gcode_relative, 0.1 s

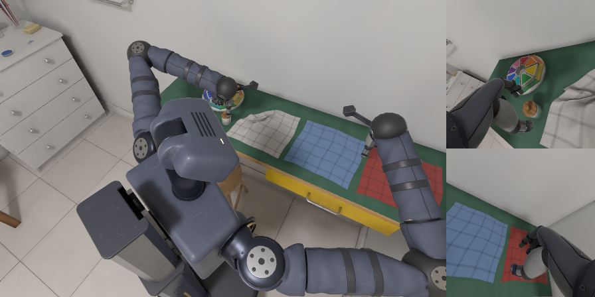R 576 -221 997, 0 0 -100, 100 0 0, 25, tips 15 19 125, 15 75 126, 7 44 74, -10 40 66, -21 39 60. L 433 299 916, 1 0 -100, -49 -87 0, 62, tips 15 -8 125, 24 -85 125, 6 -85 125, -10 -40 66, -21 -39 60. Base. Camera -58 -277 1643, 37 47 -80, 74 -67 -5

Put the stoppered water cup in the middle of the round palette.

T1 G91 G1 X0.0 Y0.0 Z0.0 A0.0 B0.0 C0.0 S25.5
T2 G91 G1 X0.1 Y-0.1 Z-1.8 A0.1 B0.0 C-0.7 S61.9
